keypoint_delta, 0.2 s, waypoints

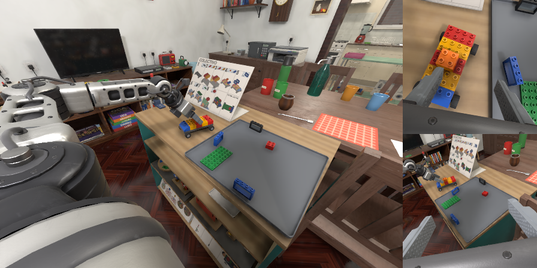R 309 47 25, -17 38 91, 98 -4 21, 110. L -32 322 567, 50 78 38, 60 0 -80, 77. Base. Head 46 36. Camera 428, 0 59 81, 100 0 0

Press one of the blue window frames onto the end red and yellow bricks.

R500500500 L547510472498499522479500505
